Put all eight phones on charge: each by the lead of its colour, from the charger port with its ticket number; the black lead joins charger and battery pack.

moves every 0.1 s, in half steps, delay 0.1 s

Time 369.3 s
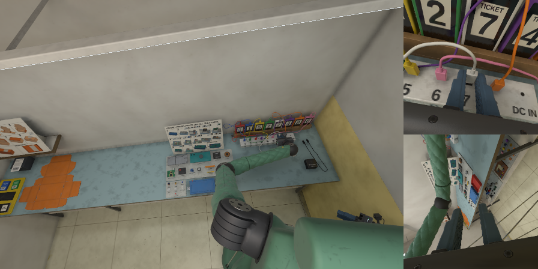C559 R646785285429543555526590464024e617799155 L617840436494556583600501507015e505783346

hold
L500500500502502500500
L500502502502502502500
L500504500
L500504498
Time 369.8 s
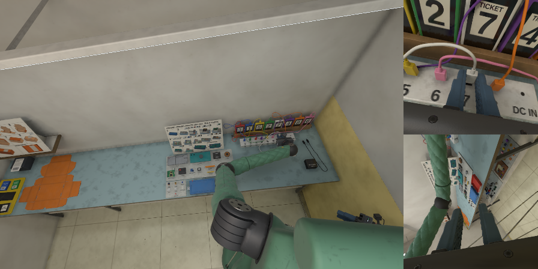C559 R646785285429543555526590464024e617799155 L617840436494555583600501506015e505783346

L498506498
L496510500
L496512500
L498514502
L498516502
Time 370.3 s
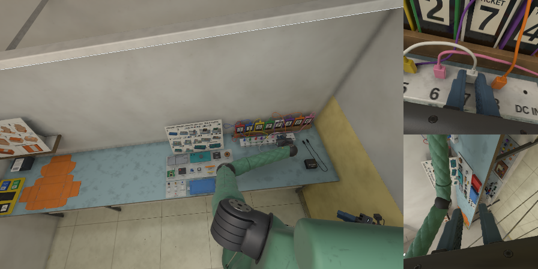C559 R646785285429543555526590464024e617799155 L617842436494554584600502506015e506784346

L498518502
hold
hold
L498504500
L498498500
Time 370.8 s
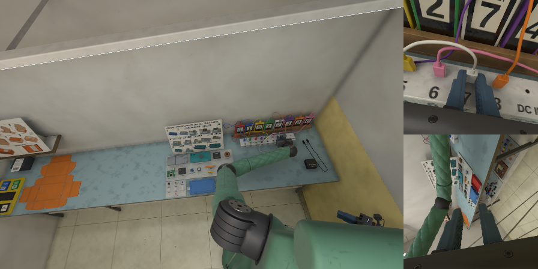C559 R646785285429543555526590464024e617799156 L617844436494554584600502506015e507784345

L498496500
hold
hold
L498496498500502500514
L498496498500500500513
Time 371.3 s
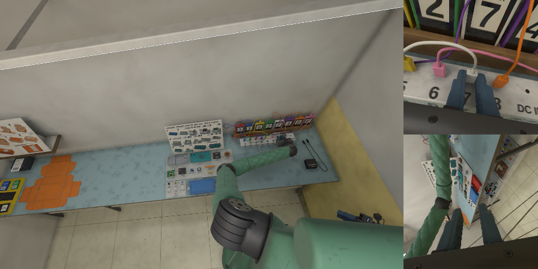C559 R646785285429543555526590464024e617799155 L617844437494555583600502506015e506784345

hold
hold
hold
hold
L501490488
L503482473500500498500
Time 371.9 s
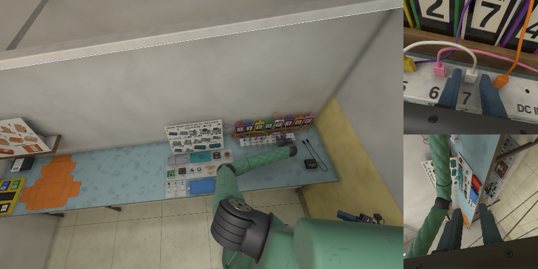C559 R646785285429543555526590464024e617799155 L617844436494555583600502506028e506784345

L506474453493494491500e495506491
L509472440486486482503e500514482
L511476442472474467500e512522468
L512484452460462452500e521528459
L513488460455456445500e525530455
